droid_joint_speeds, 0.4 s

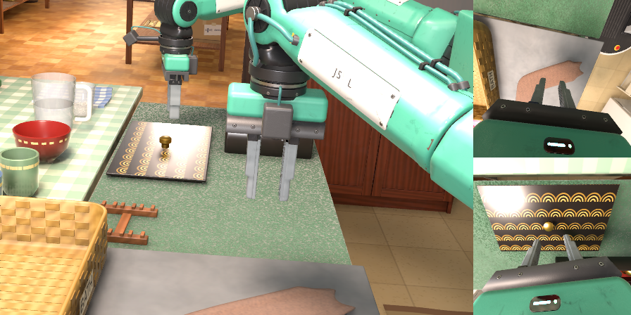R joints 109 42 -113 86 106 -82 30, 661 -284 814, -1 0 -100, 17 -98 -1, 48. L joints 99 65 -78 114 102 -106 -38, 494 338 912, 0 0 -100, -100 0 0, 28. Torso joints 420. Base. Camera 550 1092 1229, -2 -94 -35, -100 -1 8

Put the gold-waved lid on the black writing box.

[-0.10, -0.10, -0.01, -0.11, -0.03, 0.08, 0.38, 0.56, 0.00, 0.00, 0.00, 0.00, 0.00, 0.00, 0.00, 0.75, 0.000, 0.000, 0.000, 0.000]
